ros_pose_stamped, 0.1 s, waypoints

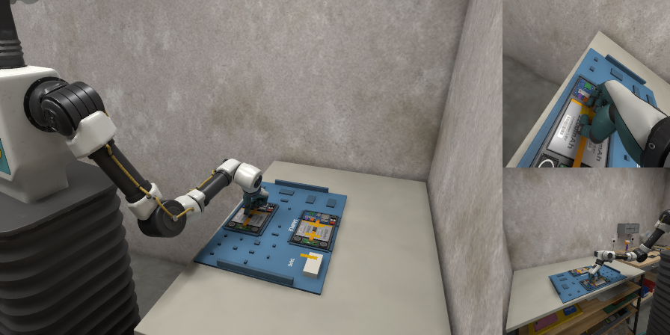R 512 -331 18, -2 12 -99, 99 17 0, 9, tips 17 30 106, 18 64 108, 6 44 74, -10 41 66, -21 39 59. Base. Camera -434 -900 682, 79 47 -40, 51 -86 0
pose: {position: {x: 0.5116, y: -0.3305, z: 0.0182}, orientation: {x: -0.645, y: -0.762, z: -0.038, w: 0.047}}
gripper: {position: 0.0093}
thumb: {thumb_x: 0.0175, thumb_y: 0.0299, thumb_z: 0.1062}
index: {index_x: 0.0175, index_y: 0.0645, index_z: 0.1080}
middle: {middle_x: 0.0061, middle_y: 0.0438, middle_z: 0.0745}
ring: {ring_x: -0.0096, ring_y: 0.0406, ring_z: 0.0659}
little: {little_x: -0.0210, little_y: 0.0390, little_z: 0.0594}
base: {forward: 0.0000, left: 0.0000, turn_left: 0.000}

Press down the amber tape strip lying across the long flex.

pose: {position: {x: 0.4968, y: -0.3370, z: 0.0202}, orientation: {x: -0.637, y: -0.764, z: 0.017, w: 0.100}}
gripper: {position: 0.0099}
thumb: {thumb_x: 0.0175, thumb_y: 0.0307, thumb_z: 0.1062}
index: {index_x: 0.0172, index_y: 0.0643, index_z: 0.1075}
middle: {middle_x: 0.0058, middle_y: 0.0430, middle_z: 0.0738}
ring: {ring_x: -0.0096, ring_y: 0.0407, ring_z: 0.0659}
little: {little_x: -0.0208, little_y: 0.0389, little_z: 0.0594}
base: {forward: 0.0000, left: 0.0002, turn_left: 0.001}
